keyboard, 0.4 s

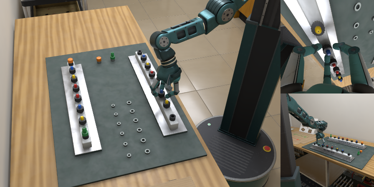R 93 862 995, -18 98 11, -82 -21 53, 35, tips 0 -26 152, 23 13 153, -22 13 153. Base. Camera 1804, 0 66 75, 100 0 0

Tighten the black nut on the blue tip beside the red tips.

> r1 w2 q51 j1
